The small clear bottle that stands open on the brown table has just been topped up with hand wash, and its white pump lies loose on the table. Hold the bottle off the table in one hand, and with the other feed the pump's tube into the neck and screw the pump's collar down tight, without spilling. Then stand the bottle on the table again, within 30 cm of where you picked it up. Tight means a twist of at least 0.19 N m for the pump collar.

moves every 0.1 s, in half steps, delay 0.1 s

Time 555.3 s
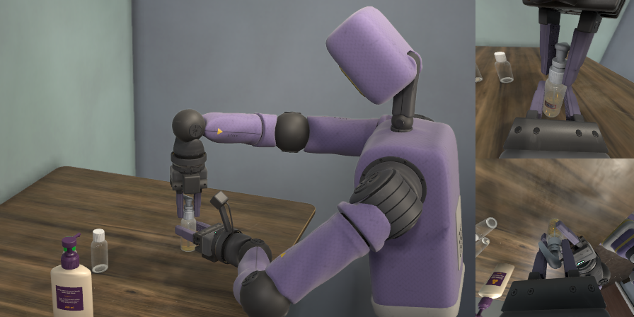C522 R481672608500600500598500520022e533633627 L478679610425500566566500575029e517668524

R506500500500504500500
hold
hold
hold
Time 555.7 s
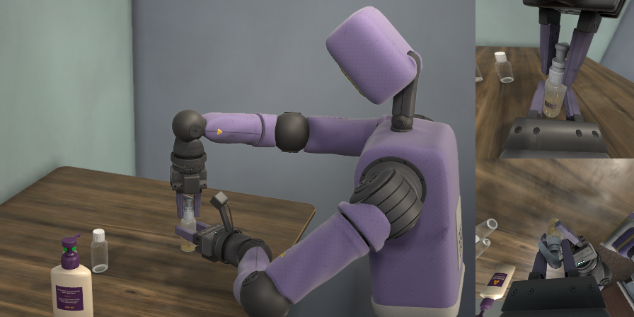C522 R481672608500600500598500520022e534633627 L478679610425500566566500575029e518668524

R504500502500502500524
hold
hold
hold
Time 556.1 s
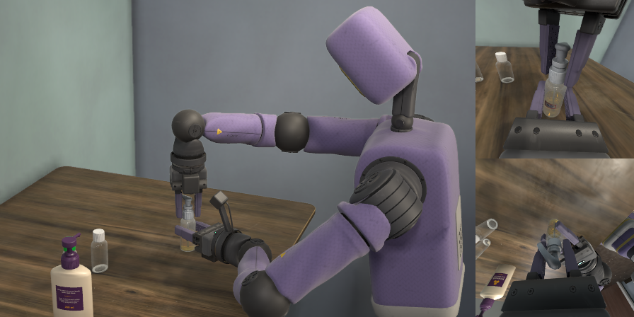C522 R481673608500600500598500519040e533633627 L478679610424500565565500576029e518668524

hold
hold
R506490500500500500506 L502506500
R506476500 L502516500
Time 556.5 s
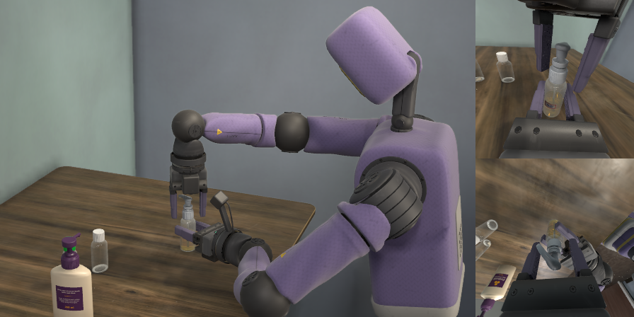C522 R481672608500600500598500519052e533633627 L478679610424500565565500576029e518668524

R508464502502500500509 L502524502498502498500
R512458510504500498500 L502530502
R521460521510500492503 L502526500498500498500e500504510
R531468537520500485500 L502518500
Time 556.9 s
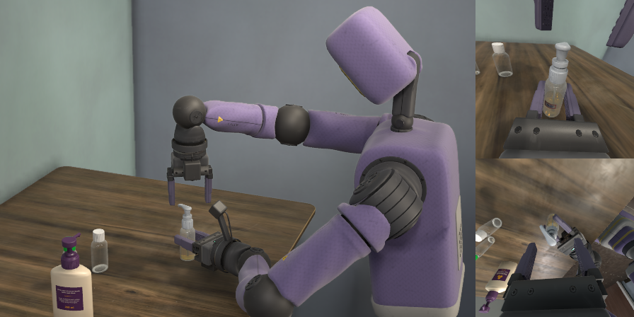C522 R482665609502600503598498519064e533630627 L478686610425501566566500575029e519670525

R537474547526500483503e506468504 L502512500
R541476549525500481500e506464506 L504508500
R539480545524500483500e506472504 L504504500e500502504
R531484535520500487500e504482502 L502502500
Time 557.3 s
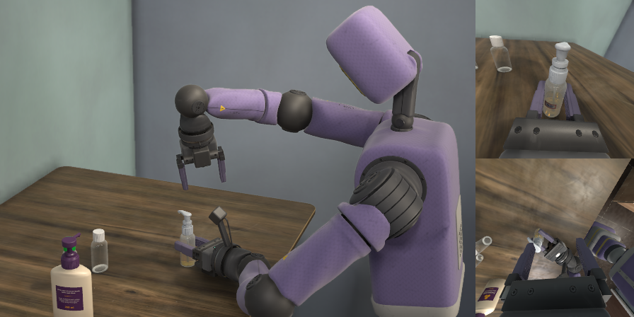C522 R490659621516596523597480517067e535621630 L478688610424502566566500576029e519671526

R521490523512500492500e502486496 L502502500500500498531e498498504
R510496510 Le498500502
hold
hold
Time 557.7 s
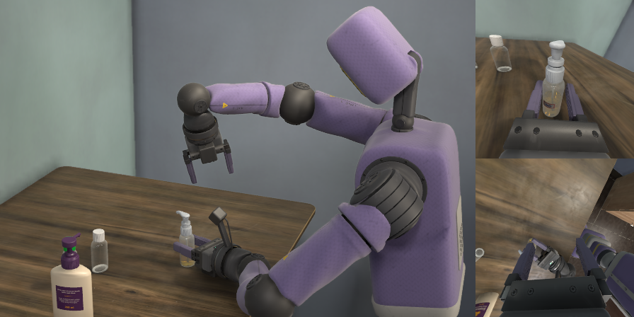C522 R492657624519594528596476516067e536619630 L478689610424502566566500576050e519671526

L502498498
hold
hold
hold
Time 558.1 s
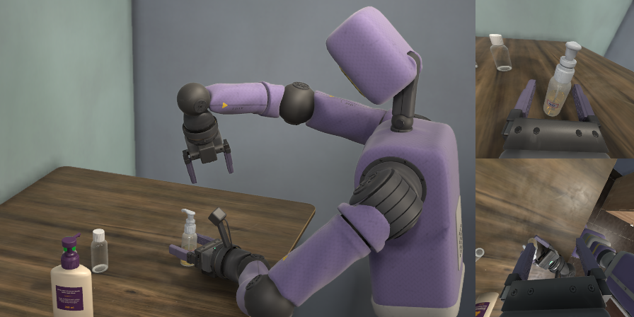C522 R492657624519594528596476516067e536619630 L478689610425502566566499576060e519671525

L512496492498500500503
L525492479498500498508
L539488469498500496500
L547484461496500494500
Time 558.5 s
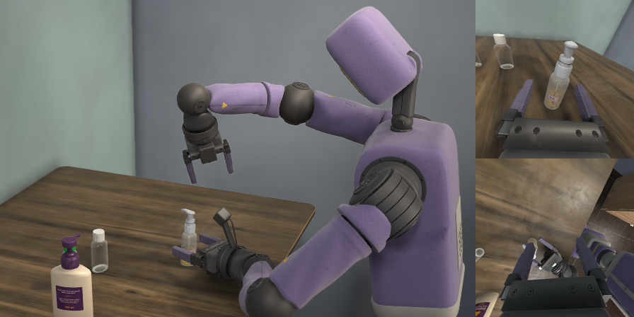C522 R492657624519594528596476516067e536619630 L483687606425505565565499576068e520670520

L545472461494500494500
L539462467494500494500
L529466477494500494500
L520474485496500496500e490482488
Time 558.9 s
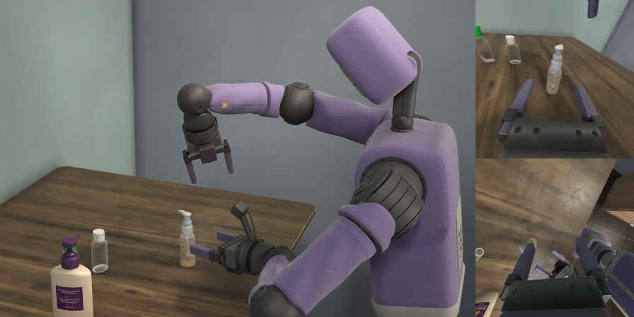C522 R492657623519594528596476516067e536619630 L491681598425512565566500575068e521668512

L510486494
hold
hold
L502498500
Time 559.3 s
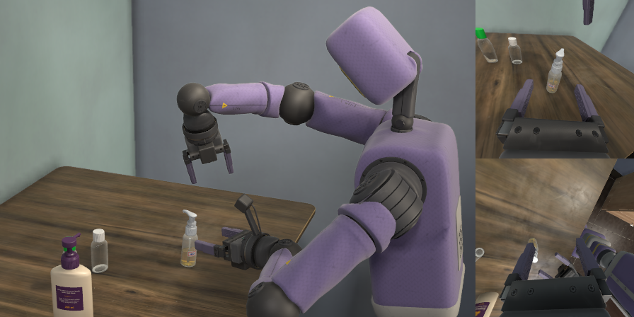C522 R492657623519594528596476516067e536619630 L492679597425513565566500576068e520666512

hold
L502498500
hold
hold
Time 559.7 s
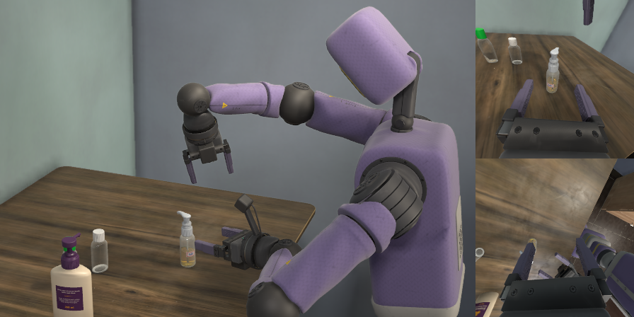C522 R492657623519594528596476516067e536619630 L492679597425513565566500576068e520666512

hold
hold
hold
hold
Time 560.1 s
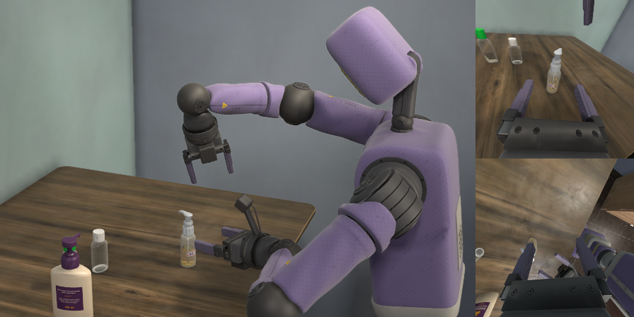C522 R492657623519594528596476516067e536619630 L492679597425512565566500576068e520666512

hold
hold
hold
hold
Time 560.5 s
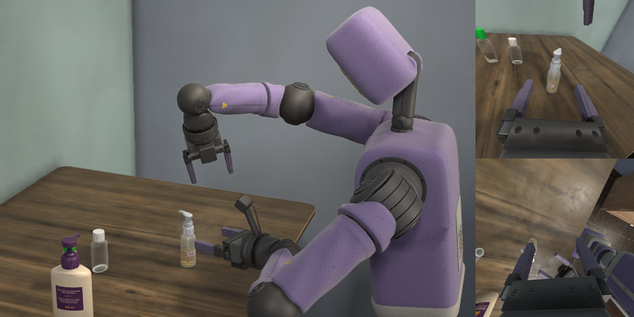C522 R492657623519594528596476516067e536619630 L492679597425512565566500576068e520666512

hold
hold
hold
hold
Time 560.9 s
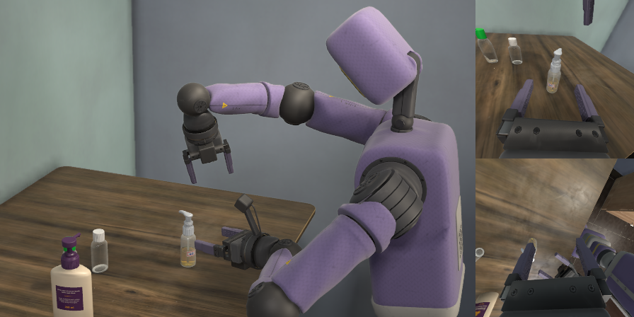C522 R492657623519594528596476516067e536619630 L492679597425512565566500576068e520666512

hold
hold
hold
hold
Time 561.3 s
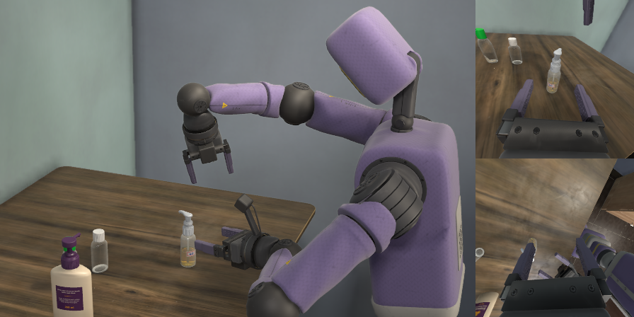C522 R492657623519594528596476516067e536619630 L492679597425512565566500576068e520666512

hold
hold
hold
hold
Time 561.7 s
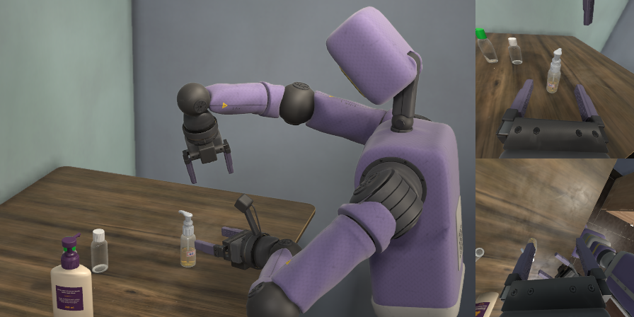C522 R492657623519594528596476516067e536619630 L492679597425512565566500576068e520666512

done
